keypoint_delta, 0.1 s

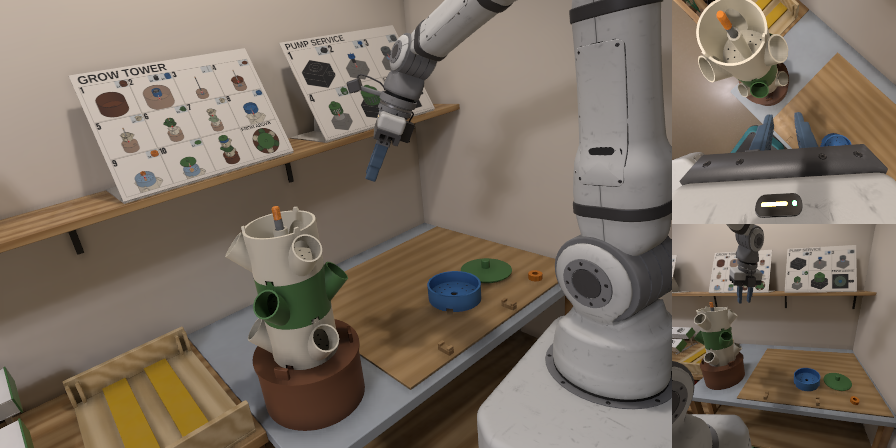R 34 244 891, -45 89 4, 8 0 100, 30. Camera 698, -6 36 93, 99 16 0

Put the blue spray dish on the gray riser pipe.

R519554526518508500520507500
